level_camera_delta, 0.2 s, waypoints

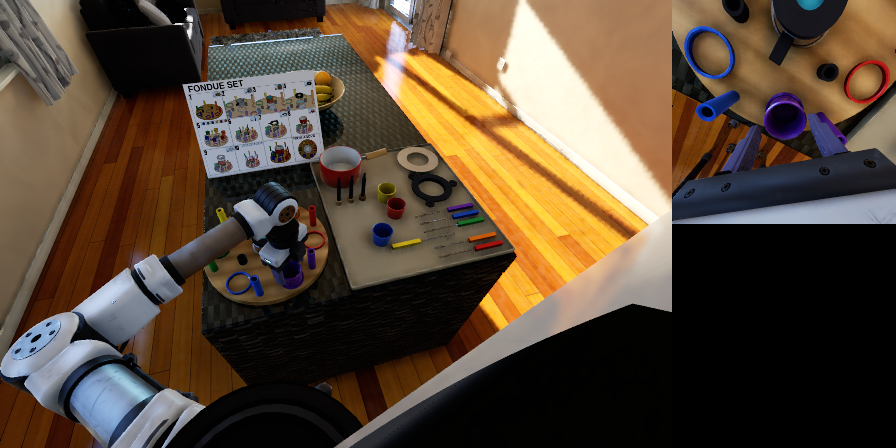R -111 629 402, 0 100 1, 51 -1 86, 66. Base. Camera 1435, 0 76 65, 100 0 0

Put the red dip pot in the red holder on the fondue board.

R515483474500500500504
